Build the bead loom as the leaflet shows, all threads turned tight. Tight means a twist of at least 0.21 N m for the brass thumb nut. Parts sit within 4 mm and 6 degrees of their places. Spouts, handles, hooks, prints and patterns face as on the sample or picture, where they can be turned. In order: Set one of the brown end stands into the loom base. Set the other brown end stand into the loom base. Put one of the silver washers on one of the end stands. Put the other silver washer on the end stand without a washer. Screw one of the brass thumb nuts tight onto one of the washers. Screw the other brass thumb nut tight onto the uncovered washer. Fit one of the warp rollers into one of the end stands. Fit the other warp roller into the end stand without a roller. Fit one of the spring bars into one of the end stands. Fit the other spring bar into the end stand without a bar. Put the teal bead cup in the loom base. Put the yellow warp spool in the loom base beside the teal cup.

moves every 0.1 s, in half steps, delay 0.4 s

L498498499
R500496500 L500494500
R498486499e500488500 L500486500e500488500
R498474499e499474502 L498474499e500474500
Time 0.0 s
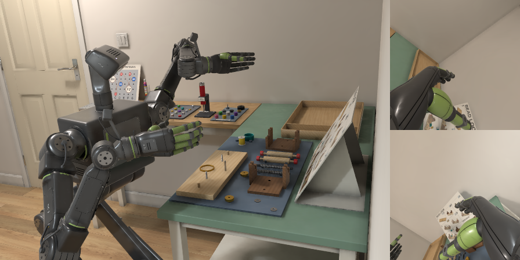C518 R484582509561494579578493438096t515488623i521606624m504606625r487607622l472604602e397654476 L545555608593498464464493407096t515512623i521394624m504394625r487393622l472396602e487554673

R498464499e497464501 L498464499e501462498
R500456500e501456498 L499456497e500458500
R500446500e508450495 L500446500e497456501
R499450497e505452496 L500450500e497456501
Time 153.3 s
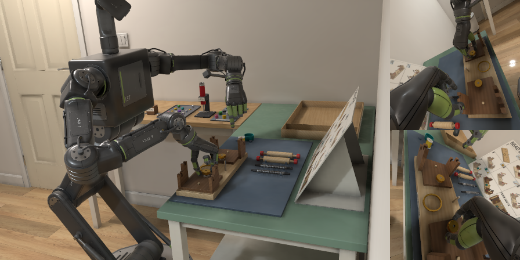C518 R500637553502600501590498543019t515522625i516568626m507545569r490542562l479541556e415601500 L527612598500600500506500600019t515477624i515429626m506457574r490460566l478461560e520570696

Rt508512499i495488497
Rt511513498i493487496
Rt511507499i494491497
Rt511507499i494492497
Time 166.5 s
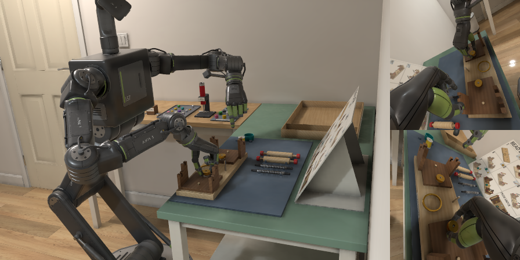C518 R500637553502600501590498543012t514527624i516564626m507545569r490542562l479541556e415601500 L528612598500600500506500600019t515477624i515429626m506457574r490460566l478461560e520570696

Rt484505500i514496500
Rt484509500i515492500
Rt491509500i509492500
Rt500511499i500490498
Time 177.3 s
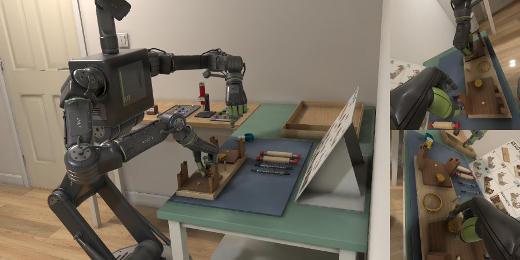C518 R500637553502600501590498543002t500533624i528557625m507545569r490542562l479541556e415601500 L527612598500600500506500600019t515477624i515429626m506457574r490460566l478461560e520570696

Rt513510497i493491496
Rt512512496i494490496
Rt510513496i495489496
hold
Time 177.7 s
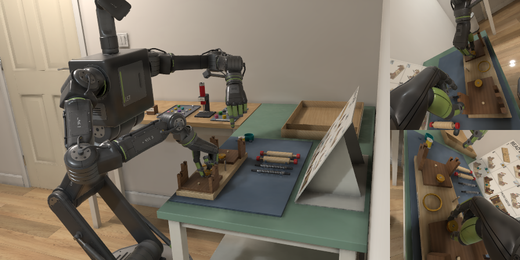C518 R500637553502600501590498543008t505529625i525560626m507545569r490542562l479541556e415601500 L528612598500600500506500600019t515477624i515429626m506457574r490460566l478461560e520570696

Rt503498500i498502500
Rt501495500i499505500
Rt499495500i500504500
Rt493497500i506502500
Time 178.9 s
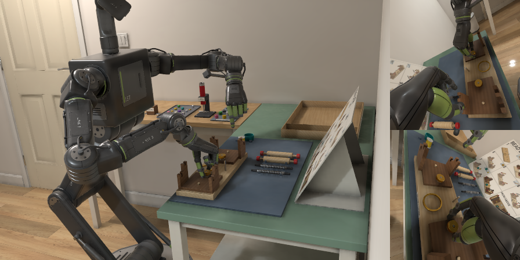C518 R500637553502600501590498543009t498529625i531562626m507545569r490542562l479541556e415601500 L528612598500600500506500600019t515477624i515429626m506457574r490460566l478461560e520570696

Rt512507499i495492497
Rt512508498i494492496
Rt513509497i493492496
Rt513510497i493492496
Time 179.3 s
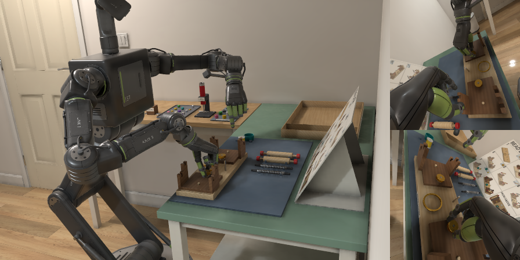C518 R500637553502600501590498543003t500533625i528557626m507545569r490542562l479541556e415601500 L527612598500600500506500600019t515477624i515429626m506457574r490460566l478461560e520570696

Rt512511496i493490496
Rt511513496i495489496
Rt509513496
Rt504499500i498501500
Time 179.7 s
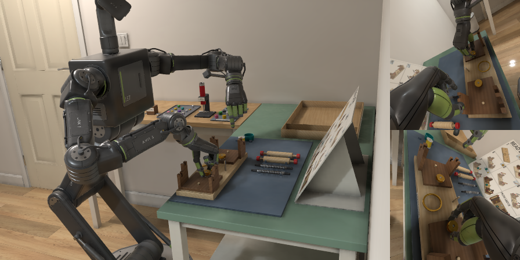C518 R500637553502600501590498543009t506529625i523561626m507545569r490542562l479541556e415601500 L528612598500600500506500600019t515477624i515429626m506457574r490460566l478461560e520570696

Rt502496500i498504500
Rt501495500i499505500
Rt497497500i503503500
Rt489500500i510500500
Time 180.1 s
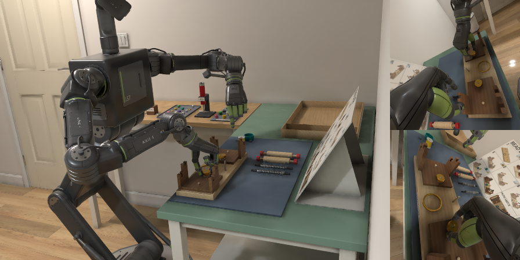C518 R500638553502600501590498543012t514527625i516564626m507545569r490542562l479541556e415601500 L528612598500600500506500600019t515477624i515429626m506457574r490460566l478461560e520570696

Rt484506500i515495500
Rt484509500i514492500
Rt492510499i507491499
Rt503511499i499489498
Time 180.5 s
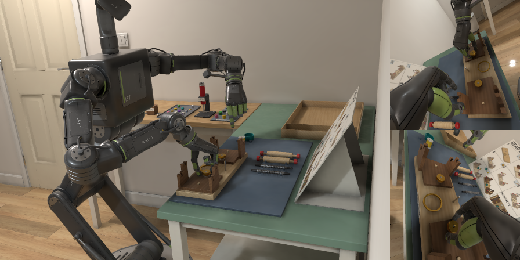C518 R500637553502600501590498543019t514522625i517568626m507545569r490542562l479541556e415601500 L527612598500600500506500600019t515477624i515429626m506457574r490460566l478461560e520570696

Rt510513499i493487497
Rt512508500
Ri494492497
Rt512507499
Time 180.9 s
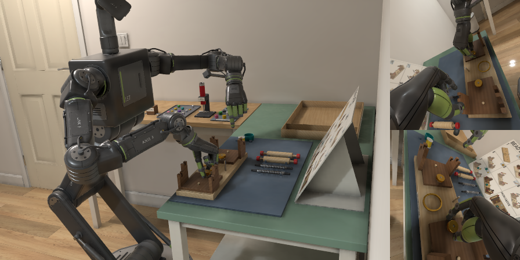C518 R500637553502600501590498543006t497531624i532560626m507545569r490542562l479541556e415601500 L528612598500600500506500600019t515477624i515429626m506457574r490460566l478461560e520570696

Rt512507498i493493496
Rt513508498
Rt513509497i492492496
Rt513511497i494491496
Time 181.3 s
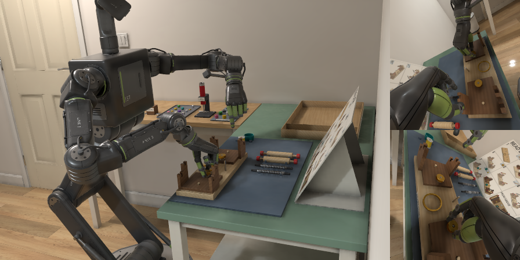C518 R500637553502600501590498543003t501532625i528557626m507545569r490542562l479541556e415601500 L527612598500600500506500600019t515477624i515429626m506457574r490460566l478461560e520570696

Rt512512496i494490496
Rt510513496
Rt505499500i497501500
Rt503497500i498503500
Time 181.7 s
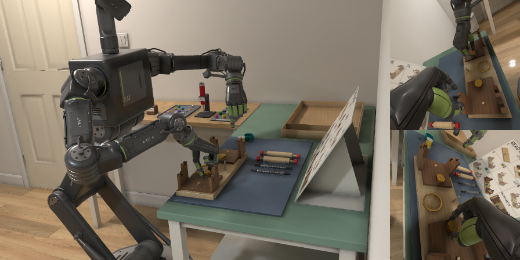C518 R500637553502600501590498543010t507528625i522562626m507545569r490542562l479541556e415601500 L528612598500600500506500600019t515477624i515429626m506457574r490460566l478461560e520570696

Rt502495500i499505500
Rt499496500i501503500
Rt492499500i507501500
Rt485504500i513496500
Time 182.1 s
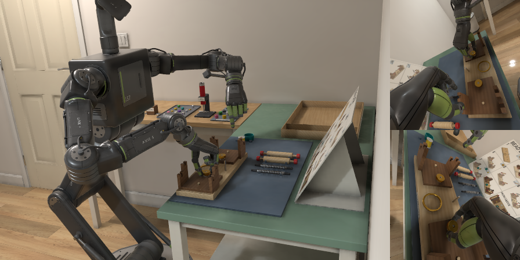C518 R500638553502600501590498543013t515526625i516565626m507545569r490542562l479541556e415601500 L528612598500600500506500600019t515477624i515429626m506457574r490460566l478461560e520570696

Rt483508500i515493500
Rt489509500i510492500
Rt499510500i502491499
Rt507512499i495488497
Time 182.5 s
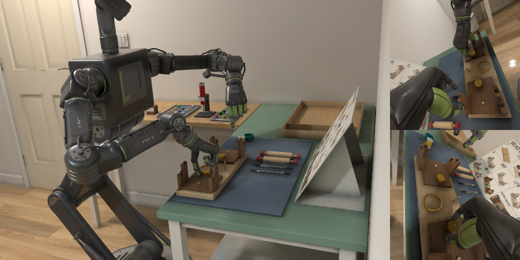C518 R500637553502600501590498543019t511523625i519568626m507545569r490542562l479541556e415601500 L527612598500600500506500600019t515477624i515429626m506457574r490460566l478461560e520570696

Rt510513499i492487496
Rt511508499i494492497
Rt511507499
Rt512507499i495493497
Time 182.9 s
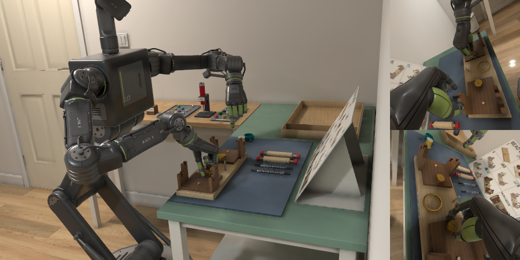C518 R500637553502600501590498543004t499532625i531558625m507545569r490542562l479541556e415601500 L527612598500600500506500600019t515477624i515429626m506457574r490460566l478461560e520570696

Rt512508498i494492496
Rt512509497i493492496
Rt513511497i493491496
Rt512512496i494490496
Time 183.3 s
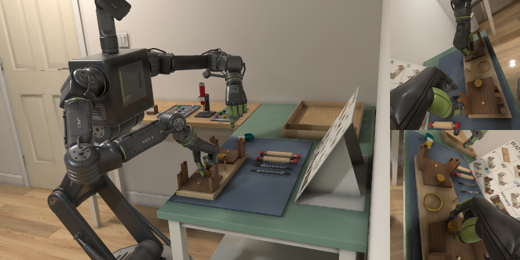C518 R500637553502600501590498543005t502531625i527558626m507545569r490542562l479541556e415601500 L527612598500600500506500600019t515477624i515429626m506457574r490460566l478461560e520570696

Rt511513496i496489496
hold
Rt503499500i498502500
Rt501496500i498505500
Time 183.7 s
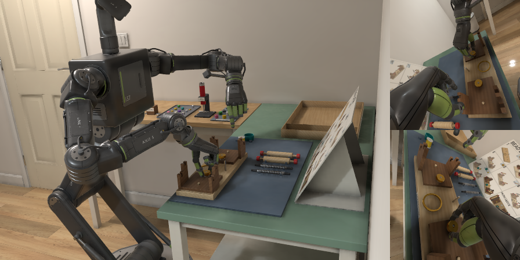C518 R500638553502600501590498543011t509527625i520563626m507545569r490542562l479541556e415601500 L528612598500600500506500600019t515477624i515429626m506457574r490460566l478461560e520570696

Rt500495500
Rt495497500i504503500
Rt488501500i511499500
Rt484506500i516494500
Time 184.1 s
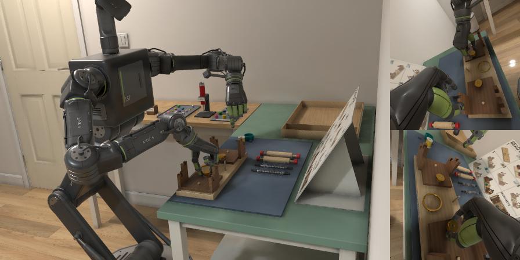C518 R500638553502600501590498543014t515526625i516565626m507545569r490542562l479541556e415601500 L528612598500600500506500600019t515477624i515429626m506457574r490460566l478461560e520570696

Rt486508500i514492500
Rt494510499i505491499
Rt504512499i497489498
Rt510513499i492487497
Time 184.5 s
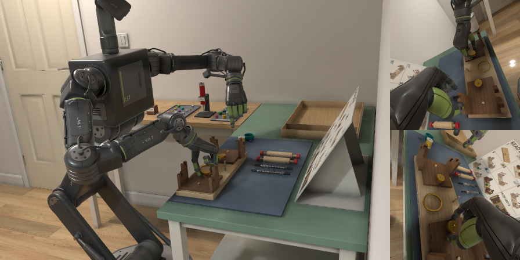C518 R500637553502600501590498543018t507523625i522568626m507545569r490542562l479541556e415601500 L527612598500600500506500600019t515477624i515429626m506457574r490460566l478461560e520570696

Rt512508500
Ri494492498
Rt512507499i495492497
Rt512508498i494492496
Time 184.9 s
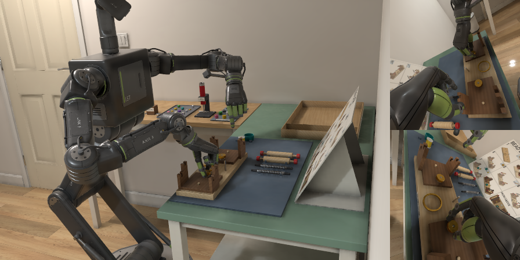C518 R500637553502600501590498543002t499533624i530557625m507545569r490542562l479541556e415601500 L527612598500600500506500600019t515477624i515429626m506457574r490460566l478461560e520570696

Rt512509497i493492495
Rt513510497i493492496
Rt513511497i494491496
Rt511512496i495489496
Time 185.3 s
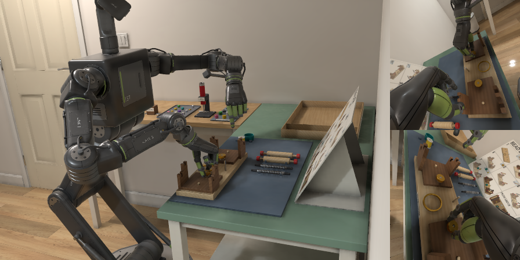C518 R500637553502600501590498543006t503531625i527558626m507545569r490542562l479541556e415601500 L527612598500600500506500600019t515477624i515429626m506457574r490460566l478461560e520570696

Rt510513496
Rt504500500i497501500
Rt502497500i499504500
Rt501495500i499505500
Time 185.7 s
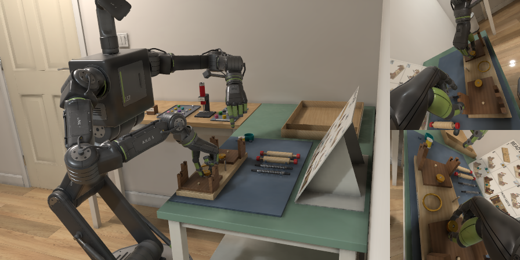C518 R500638553502600501590498543011t511527625i519563626m507545569r490542562l479541556e415601500 L528612598500600500506500600019t515477624i515429626m506457574r490460566l478461560e520570696

Rt498496500i502503500
Rt490499500i508500500
Rt484504500i514496500
Rt484508500i515492500
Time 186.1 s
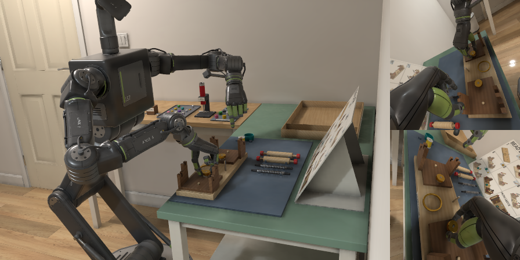C518 R500637553502600501590498543015t515525625i515566626m507545569r490542562l479541556e415601500 L527612598500600500506500600019t515477624i515429626m506457574r490460566l478461560e520570696

Rt491510500i509492500
Rt501511499i501490498
Rt509513499i494488497
Rt510512498i492487496
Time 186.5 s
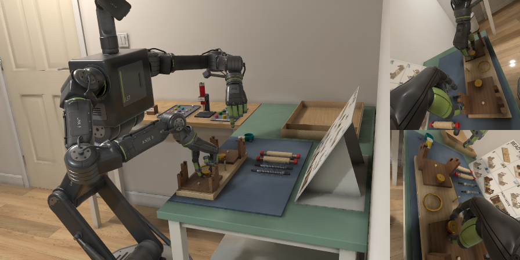C518 R500637553502600501590498543016t504524625i526566626m507545569r490542562l479541556e415601500 L528612598500600500506500600019t515477624i515429626m506457574r490460566l478461560e520570696

Rt511507500i494492498
R499498502t511507499
Rt512507499i494493497
Rt512508498i493493496
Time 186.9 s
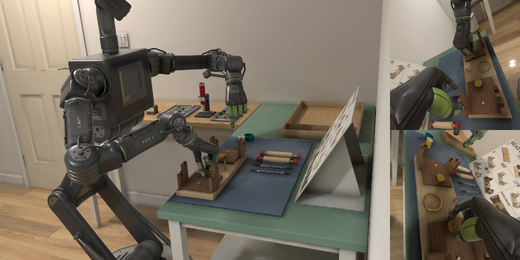C518 R500638553502600501590498543002t500533625i530557625m507545569r490542562l479541556e415601500 L527612598500600500506500600019t515477624i515429626m506457574r490460566l478461560e520570696

Rt513509497i493492496
Rt513511497i493491496
Rt512512496i494490496
Rt510513496
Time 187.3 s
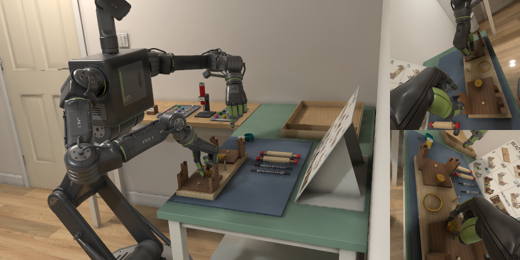C518 R500637553502600501590498543006t503530625i526559626m507545569r490542562l479541556e415601500 L527612598500600500506500600019t515477624i515429626m506457574r490460566l478461560e520570696

Rt508514496
Rt503498500i499502500
Rt501495500i499505500
Rt499495500i500505500
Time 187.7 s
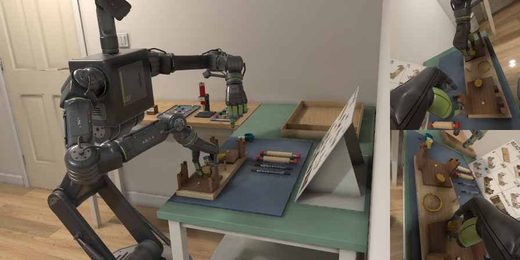C518 R500638553502600501590498543012t513527625i517563626m507545569r490542562l479541556e415601500 L528612598500600500506500600019t515477624i515429626m506457574r490460566l478461560e520570696

Rt493498500i506502500
Rt486502500i512498500
Rt483507500i516493500
Rt488509500i512492500
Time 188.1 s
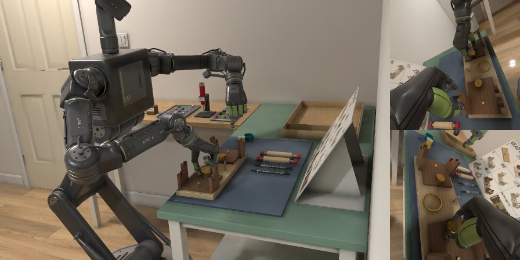C518 R500638553502600501590498543016t516524625i515567626m507545569r490542562l479541556e415601500 L527612598500600500506500600019t515477624i515429626m506457574r490460566l478461560e520570696

Rt497510500i504491499
Rt506512499i496488497
Rt510513498i492487496
Rt511508500i494491498
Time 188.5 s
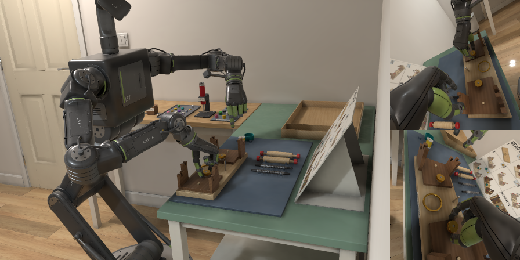C518 R500638553502600501590498543013t500526625i529564626m507545569r490542562l479541556e415601500 L528612598500600500506500600019t515477624i515429626m506457574r490460566l478461560e520570696

Rt511507500i494493498
Rt512507499i494493497
Rt512508498i493493496
Rt513509497
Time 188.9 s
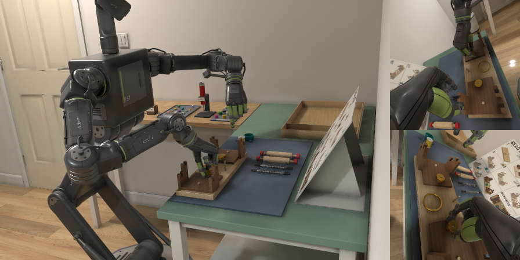C518 R500638553502600501590498543002t500534624i529556625m507545569r490542562l479541556e415601500 L527612598500600500506500600019t515477624i515429626m506457574r490460566l478461560e520570696

Rt513510497i494491496
Rt512512496i494490496
Rt511513496i495489496
hold
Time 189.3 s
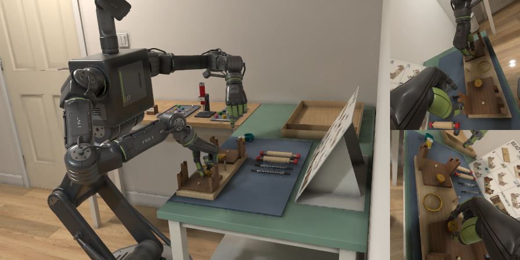C518 R500637553502600501590498543008t504529625i525560626m507545569r490542562l479541556e415601500 L527612598500600500506500600019t515477624i515429626m506457574r490460566l478461560e520570696

R497498501t503499500i497501500
Rt502496500i498504500
Rt501495500i499505500
Rt496497500i503503500
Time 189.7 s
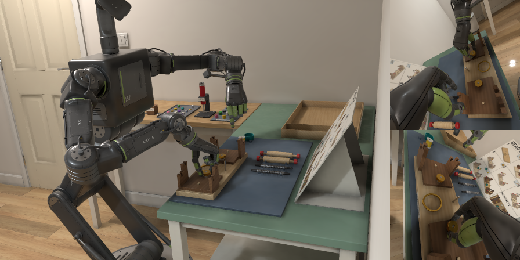C518 R500638553502600501590498543012t514527625i517563626m507545569r490542562l479541556e415601500 L528612598500600500506500600019t515477624i515429626m506457574r490460566l478461560e520570696

Rt489500500i510500500
Rt484506500i515495500
Rt485509500i515492500
Rt493510499i507491499
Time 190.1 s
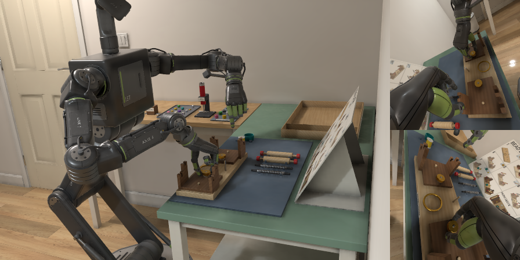C518 R500638553502600501590498543018t516523625i515568626m507545569r490542562l479541556e415601500 L527612598500600500506500600019t515477624i515429626m506457574r490460566l478461560e520570696

Rt502511499i498489498
Rt509513499i492487497
Rt512508500
Ri495492498
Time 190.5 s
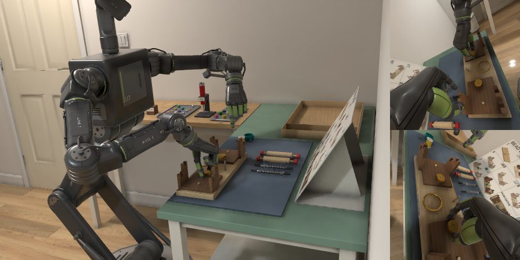C518 R500638553502600501590498543011t498528625i532563626m507545569r490542562l479541556e415601500 L528612598500600500506500600019t515477624i515429626m506457574r490460566l478461560e520570696

Rt512507499i495493497
Rt512508498i494493496
Rt512509498i493493496
Rt513510497i493492496
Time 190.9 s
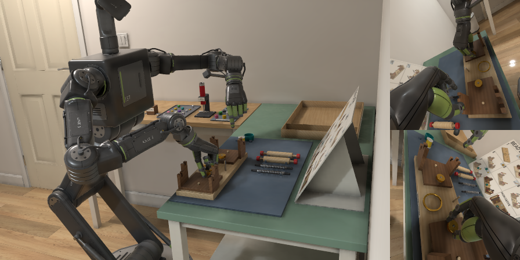C518 R500638553502600501590498543003t501532625i528557626m507545569r490542562l479541556e415601500 L527612598500600500506500600019t515477624i515429626m506457574r490460566l478461560e520570696

Rt512511497i493491496
Rt512512496i494489496
Rt510513496
Rt504500499i497501500
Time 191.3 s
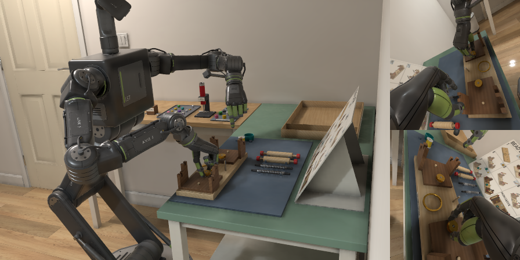C518 R500638553502600501590498543009t505529625i524561626m507545569r490542562l479541556e415601500 L528612598500600500506500600019t515477624i515429626m506457574r490460566l478461560e520570696

Rt502497500i499503500
Rt501495500i499505500
R497498501t499496500i501504500
Rt492499500i507501500
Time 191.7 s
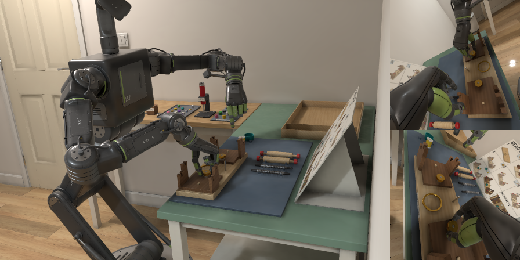C518 R500638553502600501590498543012t515527625i515564626m507545569r490542562l479541556e415601500 L528612598500600500506500600019t515477624i515429626m506457574r490460566l478461560e520570696

Rt485504500i513497500
Rt483508500i515492500
Rt489509500i511491500
Rt498510500i502490499
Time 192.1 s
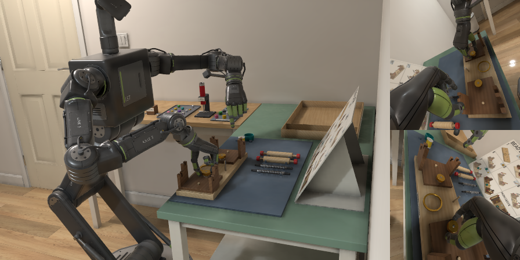C518 R500638553502600501590498543019t515522625i515569626m507545569r490542562l479541556e415601500 L527612598500600500506500600019t515477624i515429626m506457574r490460566l478461560e520570696

Rt507512499i495488497
Rt510513498i492487496
Rt511508499i494492497
Rt512507499
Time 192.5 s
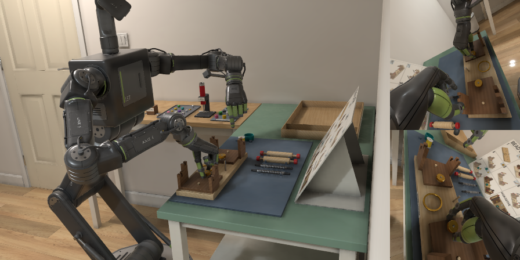C518 R500638553502600501590498543008t497529625i532561626m507545569r490542562l479541556e415601500 L528612598500600500506500600019t515477624i515429626m506457574r490460566l478461560e520570696

Ri494493497
Rt513508498i494493496
Rt513509498i493492496
Rt513510497i493491496
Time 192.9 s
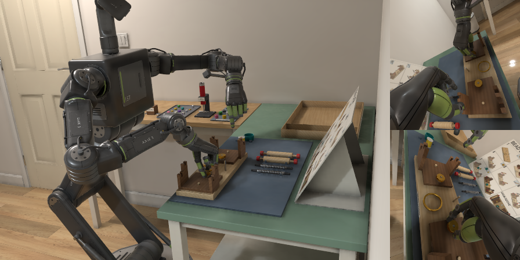C518 R500638553502600501590498543003t500533624i528557626m507545569r490542562l479541556e415601500 L527612598500600500506500600019t515477624i515429626m506457574r490460566l478461560e520570696

Rt512511496i493490496
Rt511512496
Rt509513496
Rt503499500i499502500
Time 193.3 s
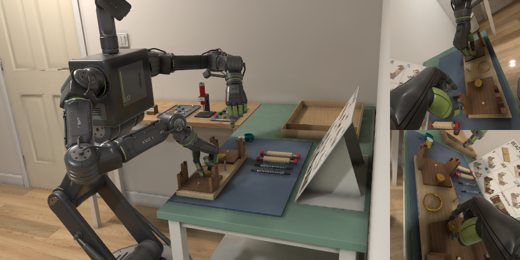C518 R500638553502600501590498543009t507529625i523562626m507545569r490542562l479541556e415601500 L528612598500600500506500600019t515477624i515429626m506457574r490460566l478461560e520570696

Rt502496500i499505500
Rt500495500
Rt495497500i504502500
Rt487501500i511498500
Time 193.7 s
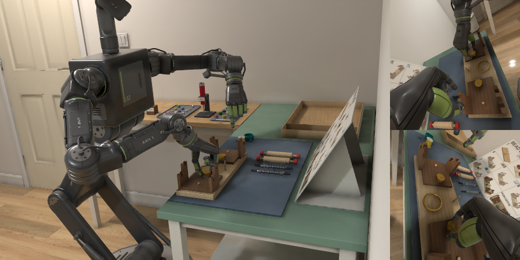C518 R500638553502600501590498543012t515527625i515564626m507545569r490542562l479541556e415602500 L528612598500600500506500600019t515477624i515429626m506457574r490460566l478461560e520570696

Rt483506500i515494500
Rt485508500i513492500
Rt495510499i506491499
Rt505512499i498489498
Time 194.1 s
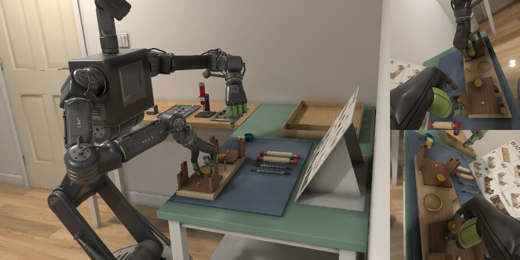C518 R500638553502600501590498543019t513523625i517568626m507545569r490542562l479541556e415601500 L527612598500600500506500600019t515477624i515429626m506457574r490460566l478461560e520570696

Rt511513499i493487497
Rt512508500
Rt511507500i494492497
Rt512507499
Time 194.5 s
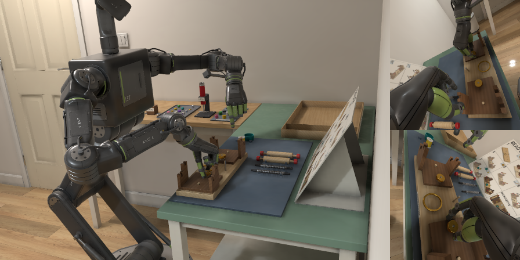C518 R500638553502600501590498543005t498532624i532559625m507545569r490542562l479541556e415601500 L527612598500600500506500600019t515477624i515429626m506457574r490460566l478461560e520570696

Rt512507498i493493496
Rt513508498i493493496
Rt513509497i492492496
Rt513511497i493491496
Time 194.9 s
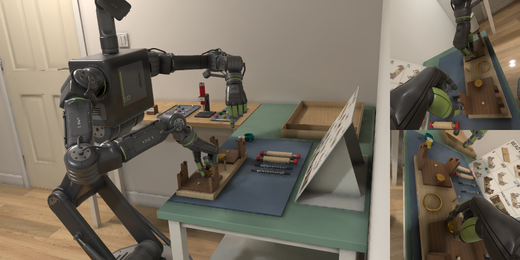C518 R500638553502600501590498543004t501532625i528557626m507545569r490542562l479541556e415601500 L527612598500600500506500600019t515477624i515429626m506457574r490460566l478461560e520570696

Rt512512496i495489496
Ri497488496
Rt504499500i497501500
Rt503497500i498504500
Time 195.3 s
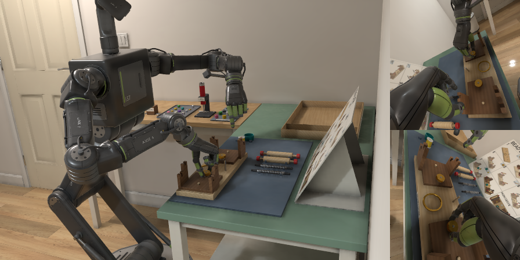C518 R500638553502600501590498543010t508528625i521562626m507545569r490542562l479541556e415601500 L528612598500600500506500600019t515477624i515429626m506457574r490460566l478461560e520570696

Rt502495500i499505500
Rt498496500i502503500
Rt491499500i509500500
Rt484505500i514496500
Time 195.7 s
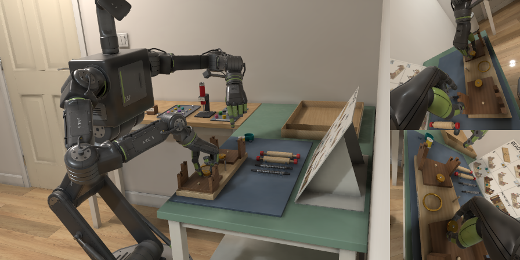C518 R500638553502600501590498543014t514526625i515565626m507545569r490542562l479541556e415601500 L528612598500600500506500600019t515477624i515429626m506457574r490460566l478461560e520570696

Rt484509500i515492500
Rt491509500i509492500
Rt501511499i500490498
Rt509512499i494488497
